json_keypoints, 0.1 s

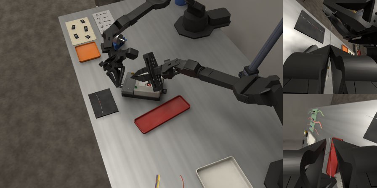R 557 -40 152, 2 85 -52, 39 -49 -78, 14. L 490 -72 140, 78 -42 -46, 9 -65 75, 0. Camera 629 736 992, -13 -63 -76, -96 26 -5
{"right": {"points": [554.5, -142.0, 215.0, 550.6, -31.6, 165.1, 563.9, -48.1, 139.0]}, "left": {"points": [396.1, -20.9, 195.0, 490.6, -78.2, 147.2, 488.8, -65.2, 132.2]}}

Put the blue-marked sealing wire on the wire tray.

{"right": {"points": [554.5, -141.9, 215.1, 550.1, -30.9, 166.2, 564.3, -48.5, 138.2]}, "left": {"points": [396.0, -21.0, 195.0, 490.6, -78.2, 147.2, 488.8, -65.2, 132.2]}}
